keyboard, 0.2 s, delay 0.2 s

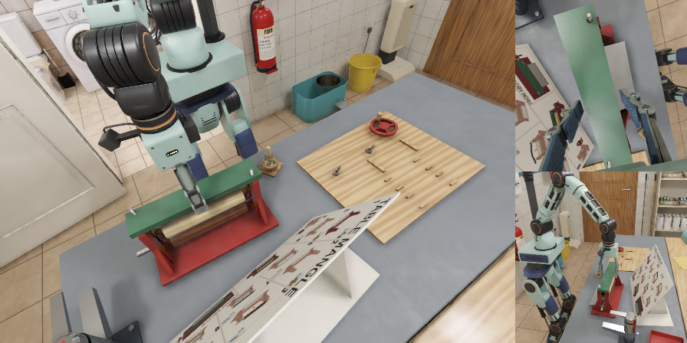R -178 402 309, 0 100 0, -46 0 89, 70. Base. Camera 1407, -8 75 66, 99 11 0

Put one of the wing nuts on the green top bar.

> r13
